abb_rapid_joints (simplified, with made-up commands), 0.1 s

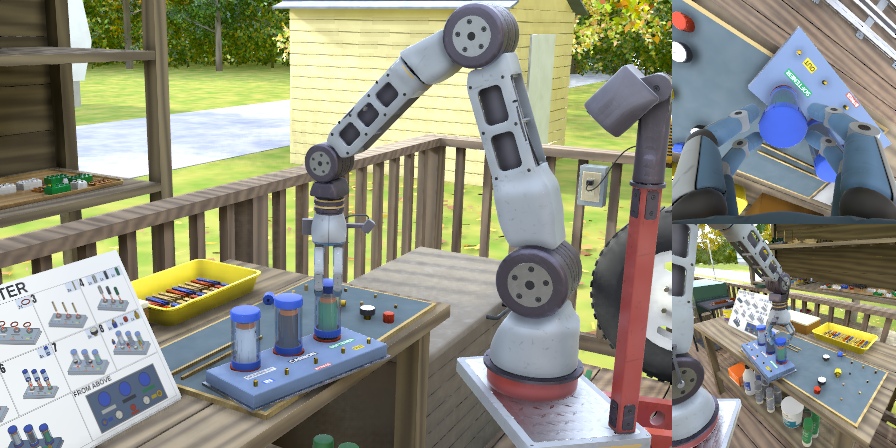R joints 39 12 123 0 44 -118, 636 -267 158, 0 -1 -100, 18 98 -1, 52, tips 19 -34 146, 18 34 146, -18 34 147, -18 -34 146. Torso joints 319. Base. Camera 914 1265 670, -18 -95 -24, -98 18 1
MoveAbsJ [39.0,12.3,123.4,-0.4,44.0,-118.3], v10, fine, tool0;
g_MoveTo 52.4;
Set_thumb [18.8,-34.2,146.1];
Set_index [18.4,34.1,146.5];
Set_middle [-18.4,34.0,146.6];
Set_ring [-18.4,-34.0,146.0];
Set_torso [319.1];
Set_base [0.0,0.0,0.0];

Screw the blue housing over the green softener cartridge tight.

MoveAbsJ [39.2,12.2,123.4,-0.1,44.0,-146.5], v20, fine, tool0;
Set_thumb [18.8,-33.7,146.2];
Set_index [18.4,33.2,146.5];
Set_middle [-18.4,33.0,146.6];
Set_ring [-18.4,-33.8,146.1];
Set_base [0.1,0.1,0.0];
